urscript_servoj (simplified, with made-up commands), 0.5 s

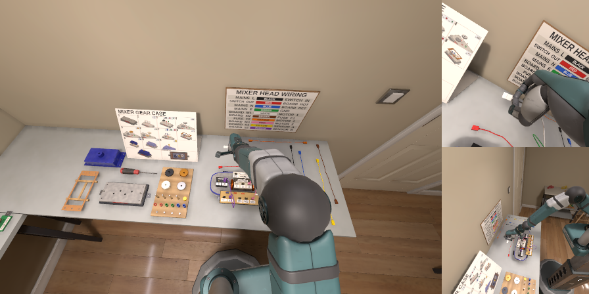R joints -89 52 92 -9 18, 52 677 205, -18 17 -97, 27 95 11, 0, tips 17 44 106, 19 55 108, 6 45 63. Torso joints 813. Base. Head 82 58. Camera -51 241 931, 7 52 -85, 99 -14 0
servoj([-1.5452, 0.9112, 1.6024, -0.1619, 0.3187])
rq_move(255)
set_thumb([0.017, 0.044, 0.106])
set_index([0.019, 0.055, 0.108])
set_middle([0.006, 0.045, 0.063])
set_torso([0.813])
set_base([0.000, 0.000, 0.0000])
set_head([1.4316, 1.0138])

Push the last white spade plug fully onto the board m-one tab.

servoj([-1.5956, 0.7790, 1.9635, -0.5546, -0.2316])
set_thumb([0.023, 0.069, 0.084])
set_index([0.025, 0.031, 0.088])
